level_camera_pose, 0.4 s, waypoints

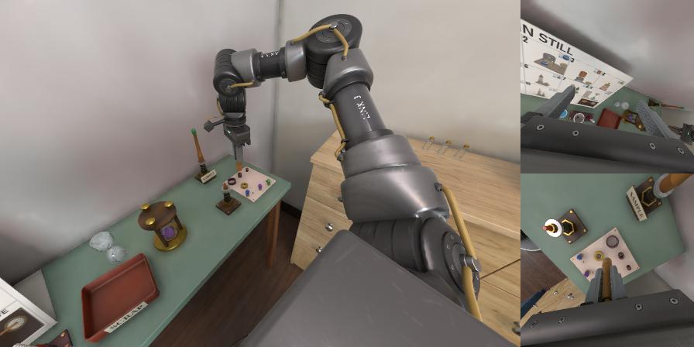R -80 357 530, -1 100 1, -54 -1 84, 12. L -551 164 8, -22 78 59, 51 -43 75, 110. Base. Head -42 39. Camera 492, 0 63 77, 100 0 0
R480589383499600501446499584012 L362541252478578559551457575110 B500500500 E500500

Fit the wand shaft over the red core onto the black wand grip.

R475579365499600500416499554000 E501500
